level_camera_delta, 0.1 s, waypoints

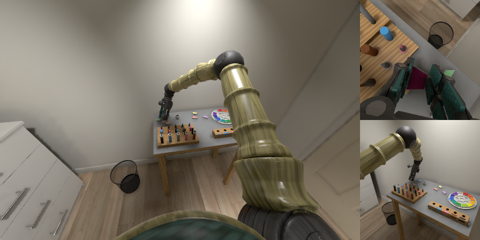R -136 586 777, -27 92 -26, -58 6 81, 34. Camera 666, 0 62 78, 100 0 0

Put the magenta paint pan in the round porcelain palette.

R596487529498428498492
